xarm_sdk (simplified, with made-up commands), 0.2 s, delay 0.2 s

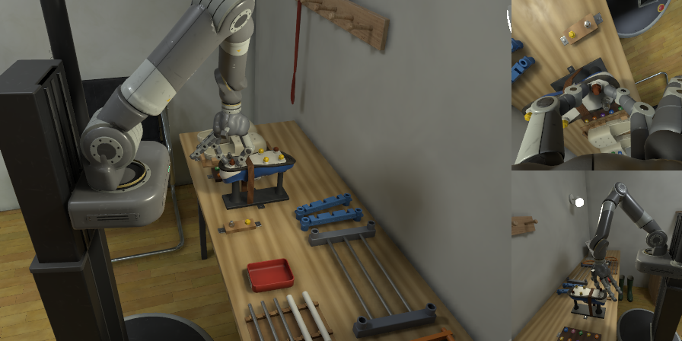R 342 315 193, 0 0 -100, -95 32 0, 26, tips 0 -26 176, 30 123 159, 0 23 178, -30 123 159. Base. Camera 305 -910 937, 8 84 -54, 100 -8 2
arm.set_servo_cartesian([342.2, 315.0, 192.6, -180.0, -0.1, -108.9])
arm.set_gripper_position(143)
arm.move_thumb(0.0, -25.5, 175.9)
arm.move_index(30.3, 122.5, 159.0)
arm.move_middle(0.0, 23.3, 178.1)
arm.move_ring(-30.3, 122.5, 159.0)
base.move(0.0, 0.0, 0.0)

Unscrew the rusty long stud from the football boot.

arm.set_servo_cartesian([341.7, 315.5, 190.8, -179.9, 0.0, -108.9])
arm.set_gripper_position(0)
arm.move_thumb(0.0, -17.2, 175.9)
arm.move_index(30.3, 125.1, 156.5)
arm.move_middle(0.0, 14.7, 178.1)
arm.move_ring(-30.3, 125.1, 156.5)
